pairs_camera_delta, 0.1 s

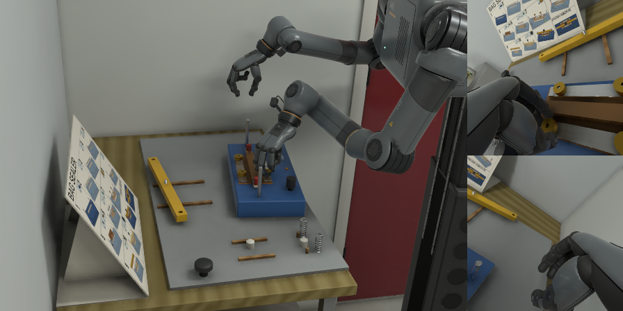R 34 -202 1863, -4 90 44, -100 -2 -4, 27, tips 17 25 123, 25 68 124, 6 69 124, -13 40 66. L 94 37 1645, -3 90 44, 68 -30 66, 19, tips 16 -29 123, 25 -65 125, 6 -63 125, -13 -40 67. Base. Camera 840, 3 -90 -44

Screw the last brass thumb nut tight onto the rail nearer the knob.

R: position x=+0 y=+0 z=-1 grip=+1 thumb thumb_x=+0 thumb_y=+0 thumb_z=+0 index index_x=+0 index_y=+1 index_z=+0 middle middle_x=+0 middle_y=+0 middle_z=+0 ring ring_x=+0 ring_y=+0 ring_z=+0 | L: position x=+0 y=+0 z=+0 rotation rx=-0.7 ry=+19.3 rz=+9.4 grip=-16 thumb thumb_x=+1 thumb_y=-7 thumb_z=-2 index index_x=+0 index_y=+4 index_z=-2 middle middle_x=+0 middle_y=+3 middle_z=-2 ring ring_x=+0 ring_y=+0 ring_z=-3 | base forward=+0 left=+0 turn_left=+0.0
